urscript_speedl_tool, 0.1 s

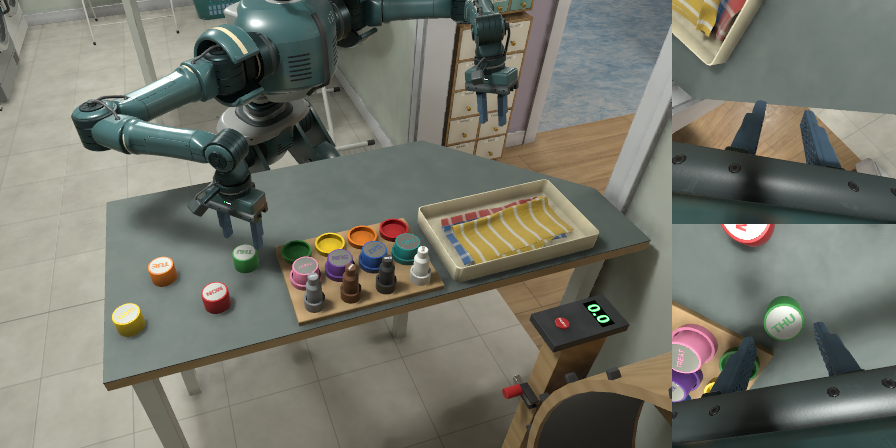R -206 742 789, -1 100 0, -89 0 46, 63. L 357 678 1114, 18 97 -17, -70 25 67, 39. Base. Camera 822, -2 67 74, 100 2 0

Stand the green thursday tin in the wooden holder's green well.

speedl(in_tool([0.009, -0.001, 0.060, 0.00, 0.00, 0.00]), a=5) # right
rq_move(108) # right
speedl(in_tool([0.000, 0.000, 0.000, 0.00, 0.00, 0.00]), a=5) # left
rq_move(165) # left
set_base([0.000, 0.000, 0.00])
